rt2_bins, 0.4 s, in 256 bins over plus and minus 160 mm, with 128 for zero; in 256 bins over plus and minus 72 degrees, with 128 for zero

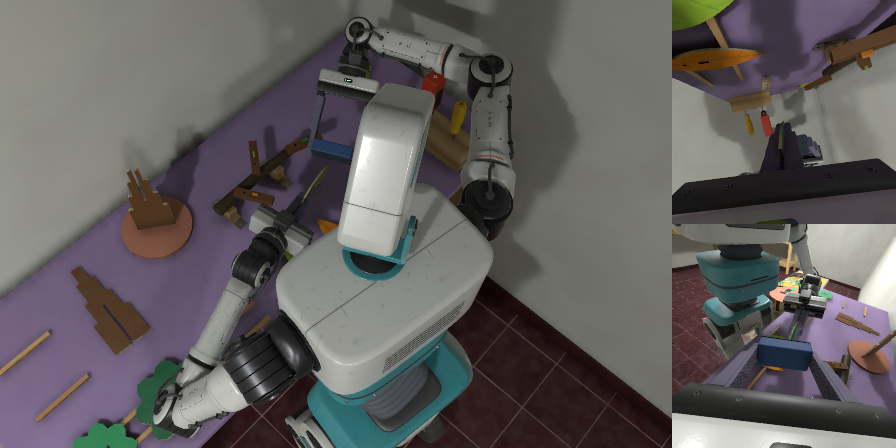R 417 -183 213, -50 66 -56, 80 60 0, 89. L 386 -106 159, 40 -89 -22, 92 39 11, 3. Base. Camera -269 353 1422, 38 -31 -87, -60 -80 2

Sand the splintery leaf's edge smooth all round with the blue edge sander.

0 69 165 131 121 75 183 98 127 129 126 163 96 105 254 128 128 128
